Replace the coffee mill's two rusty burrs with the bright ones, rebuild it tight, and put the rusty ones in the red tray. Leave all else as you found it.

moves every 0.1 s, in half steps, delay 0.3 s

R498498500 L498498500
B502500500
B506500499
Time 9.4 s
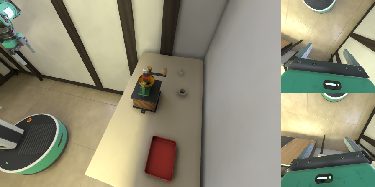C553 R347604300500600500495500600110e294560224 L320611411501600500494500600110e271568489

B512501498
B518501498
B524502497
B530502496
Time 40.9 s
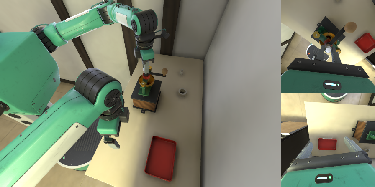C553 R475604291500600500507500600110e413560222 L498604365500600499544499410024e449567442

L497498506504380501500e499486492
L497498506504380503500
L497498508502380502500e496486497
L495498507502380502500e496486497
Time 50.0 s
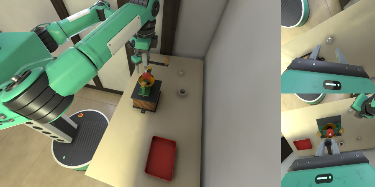C553 R499592360499600500527500596023e440552290 L491646412500600499584500554053e430578481

R516602432503506505500e509556449 L509388437500592500500e530456442
R515604434503506505500 L509390437500592500500e529462438
R518602432501506504500 L509392435500592500500e528460432
R515602434501506504500 L510408431498588498500e526466431
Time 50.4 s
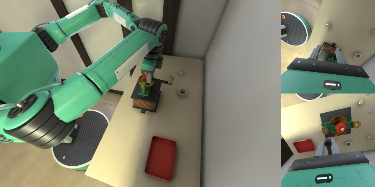C553 R504612345495600501532500595023e442563275 L493619397500600500599500483053e437567469

R516604432501506504500 L509426424498584498500e529476424
R517602434501506504500 L510456420500576500500e530488420
R517600436501506504500 L512482419500568500500e528496422
R512594451502504502500 L510504433500552500500
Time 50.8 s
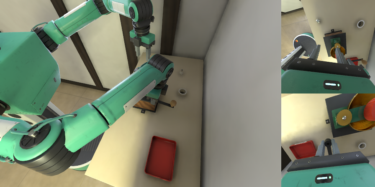C553 R507632333491600503536500593023e443572268 L496600385500600500572500431053e441560459

R508582467 L504520452500536500500
R500562486500502500500 L500542476498520498500
R498544498 L499554494
R498530502 L498548502
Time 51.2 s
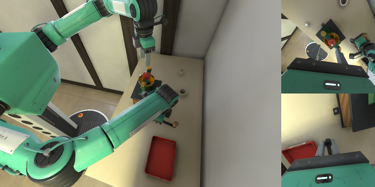C553 R511654320488599505539500592023e443584262 L498595368499600500531501405053e446558443

R498520502 L498532502500500500500
R498508500 L496514499
hold
L498498500
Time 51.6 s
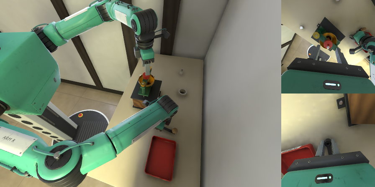C553 R511665318488599505540500592023e443590263 L499605365500600500522500402053e448564442

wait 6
L498498502
hold
L498498502
hold
hold
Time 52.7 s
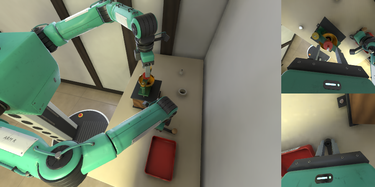C553 R511667318489599505540500592023e443591263 L499607365500600500522500402053e448565442

R498498500500500500519 L498508502
L498518502e502506498
L500528502e502510500
L500528500
L498522500
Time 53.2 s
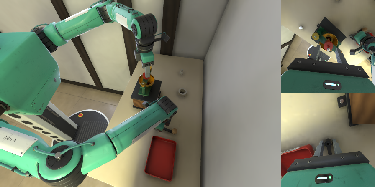C553 R511667318489599505540500592042e443591263 L499609365500600500522500402053e448566443

L496514499
hold
L498502500500500500460
L498500500500500500460
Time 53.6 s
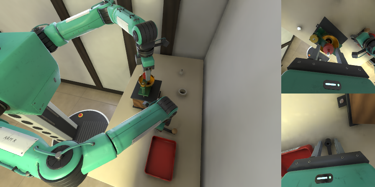C553 R511667318488599505540500592042e443591263 L499614365500600500522500402053e449567443

L498502500500500500460
L498500502500500500490
L498500502500500500490
L498500502500500500490
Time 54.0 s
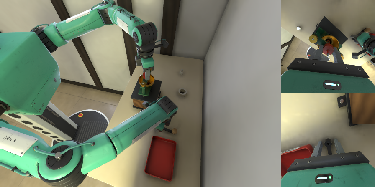C553 R511667318488599505540500592042e443591263 L499614365500600500522500402035e449568443

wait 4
R498498502
R497498504
hold
hold
hold
R498480502 L498486502
R496458501 L498466502
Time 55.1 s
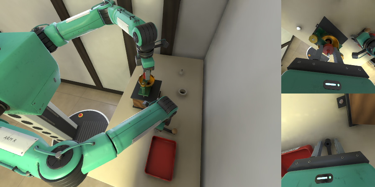C553 R511667318488599505540500592042e443591263 L499614365500600500522500402034e449568443

R496422501500504500500 L498438502
R496394501500510500500 L497420504e494464487
R495376505500526500500 L500418512e494460487
R492374513500546500500 L504428525e492468497
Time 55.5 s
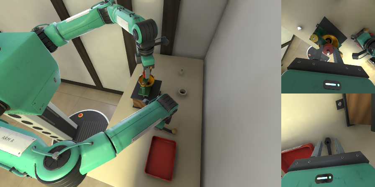C553 R511658319488599505541500591042e443587262 L499608365500600500522500402034e448566443

R488382520498572498500 L512450547e491484515
R487396526498594498500 L522472571e488498532
R487420528498606500500e489444502 L528496596e486510548
R487444528498612500500 L530514609e484518556
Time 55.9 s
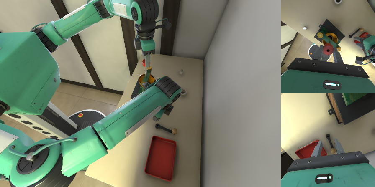C553 R510635320491599508562500578042e441576260 L500594369500600500522500402034e447559443

R485460528496614499500 L530538607e484528558
R483470526496612501500 L528560596
R484476524498614502500 L524578585
R486478524498614502500 L521588577
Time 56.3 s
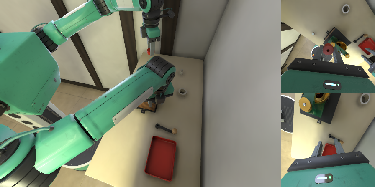C553 R508620326499600510599500511042e438563259 L506595389500600500522500402034e443560453

R484474524498612502500 L520590572e490544535
R482474523498614502500 L520592572e488542532
R481474525500614502500 L520590572e489546529
R484474524500612502500 L518592572e492546523
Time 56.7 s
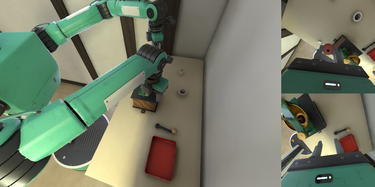C553 R505615332504600506575500434042e437555262 L512612408500600500522500402034e440569464

R484476524499612504500e494464546 L520592572e491546517
R482476523499614504500 L520590572e496546513
R479474525502614502500 L518588570e496546510
R479474525502612502500 L517586564e499542504
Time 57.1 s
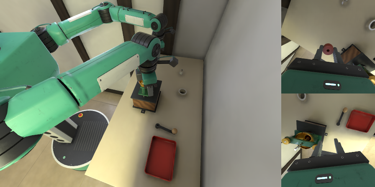C553 R502609337505600500501500400042e435547268 L517633424500600500522500402034e438578472

R482474523502612502500 L512580547e503538496
R482476523502612502500 L507570528e508534491
R482476523504610501500 L502556511e508528489
R482478523504604501500 L498540502
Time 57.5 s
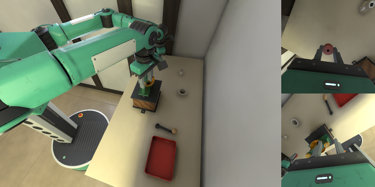C553 R498604344501600498420500440042e432536279 L521654439499600500522500402034e436589475

R484482520502588500500 L496524497
R487496514502566500500 L498518498
R492520509500540498500
R496544501500520500500
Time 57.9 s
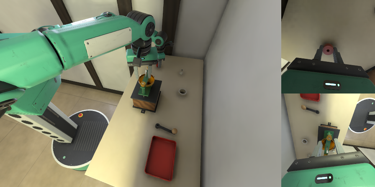C553 R495600349500600500400500504042e429532284 L522664441500600500522500402034e436593474

R498546498 L496502497
R500532498
R498514498
hold
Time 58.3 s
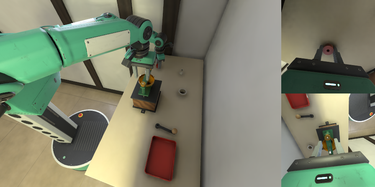C553 R494606351500600500405500530042e428531286 L522665441500600500522500402034e436594474

hold
hold
hold
hold
hold
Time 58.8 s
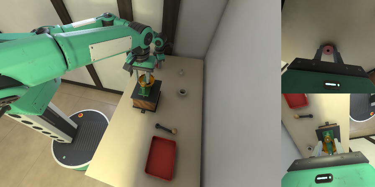C553 R494609350500600500405500530042e429532286 L522665441500600500522500402034e436594474

hold
hold
R499498496
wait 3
R498508498 L496500497500500500519
R498518498
R500526498 L498498498
R500528498 L498494498
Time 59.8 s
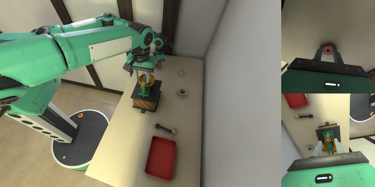C553 R494608350500600500405500530042e429532286 L522665441500600500522500402034e436594474

R498520500 L498482498
R498512500 L496464497
L497434495500502500500
R496502497500500498460 L495408491500508500488
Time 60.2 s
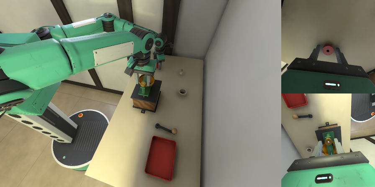C553 R495614350500600500405500530042e430534286 L522666441500600500522500402053e436594474

R496500497500500498460 L492394478500520500500e501452496
R496500497500500500466 L485390467500530500500
L485390459500534500500
L485398459500534500500
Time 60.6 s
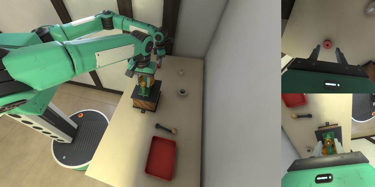C553 R495616350500600500405500530025e431535286 L522651440500600500517500402043e435587475

L488412463500532500500
L489430472500526500500
L491452480500518500500e506476487
L494472487500510502500
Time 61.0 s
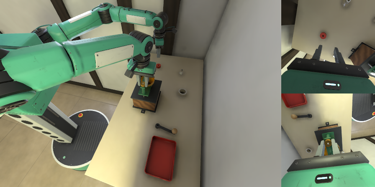C553 R495616350500600500405500530024e431535286 L519631433500600500495500400041e435580475

L497486493
hold
hold
hold
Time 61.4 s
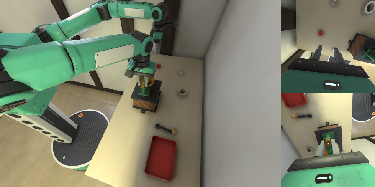C553 R495616350500600500405500530024e431535286 L517619428500600500481500402041e436574472

hold
L497498495
hold
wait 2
R498500498500452500500
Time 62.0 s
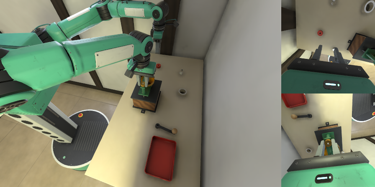C553 R495616350500600500405500530024e431535286 L517619428500600500481500402041e436575472

R498500498500404500500
R498500498502384500500
R498500498500382500500
R498500498500380500500
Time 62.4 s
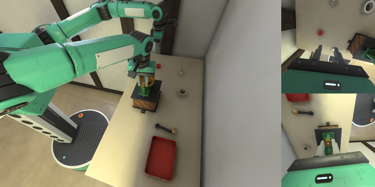C553 R495616350500600500400500497023e432538284 L517619428500600500481500402041e436575472

R498498498500380500500e516532489
R498498498500382500500
R498498498500384500500
R498498498500382500500
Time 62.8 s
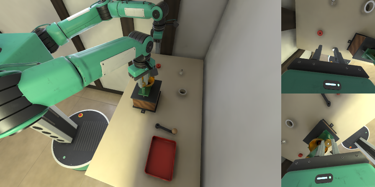C553 R495616350500600500430500429022e435543280 L517620428500600500481500402041e436575472

R498498498500382500500
R498498498500382500500e511526496
R498498498500382500500
R498498498500382500500
